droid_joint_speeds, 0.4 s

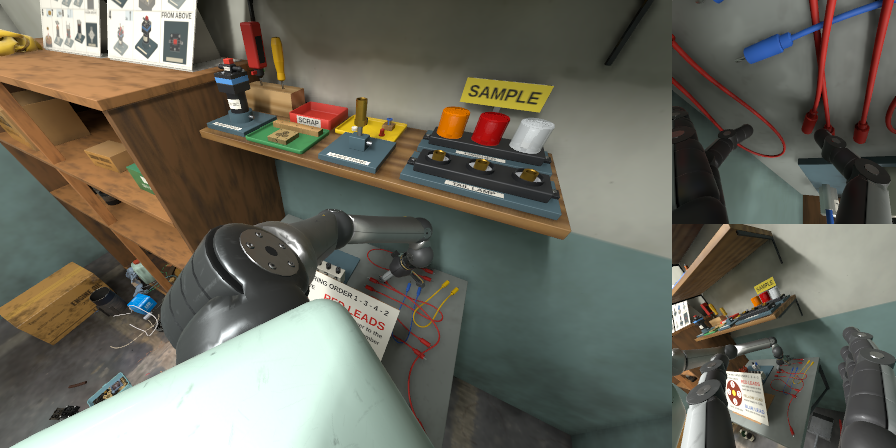R joints -16 51 52 142 -54 29 -166, 408 -222 576, 51 86 -7, 80 -50 -34, 126, tips 0 -75 145, 23 74 147, 0 74 147, -23 74 147. L joints 45 40 -58 61 -74 -52 108, 546 457 35, 2 41 -91, -99 -14 -9, 70, tips 0 44 143, 23 -102 130, 0 -43 145, -23 -101 131. Torso joints 941. Base. Head 61 43. Camera 94 72 813, 35 64 -68, 88 -48 0

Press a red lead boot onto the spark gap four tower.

[0.00, 0.00, 0.00, 0.00, 0.00, 0.00, 0.00, 0.00, 0.000, 0.000, 0.000, 0.000, 0.000, 0.000, 0.000, 0.000, 0.000, 0.000, 0.000, 0.000, -0.01, -0.01, 0.00, -0.01, 0.02, 0.00, -0.01, 0.45, 0.000, 0.000, 0.000, 0.000, 0.000, 0.000, 0.000, 0.000, 0.000, 0.000, 0.000, 0.000, 0.000, 0.000, 0.000, 0.000, 0.00, 0.00]
